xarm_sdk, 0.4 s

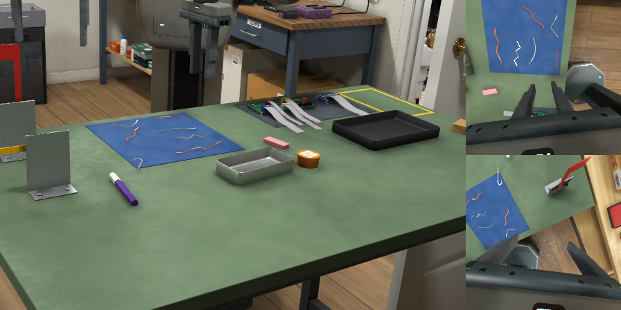R 672 -253 207, 0 0 -100, 0 -100 0, 128. L 555 73 126, 0 0 -100, -70 -71 0, 41. Camera 2154 134 553, -93 2 -37, -1 100 7
right.set_servo_cartesian([672.0, -253.5, 206.5, -180.0, 0.2, 0.0])
right.set_gripper_position(850)
left.set_servo_cartesian([554.7, 73.1, 125.6, 179.9, 0.1, -44.8])
left.set_gripper_position(274)

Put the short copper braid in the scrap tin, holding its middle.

right.set_servo_cartesian([671.7, -253.2, 206.8, -180.0, 0.1, 0.0])
left.set_servo_cartesian([552.2, 2.9, 71.3, 179.8, 0.2, -59.8])
left.set_gripper_position(148)
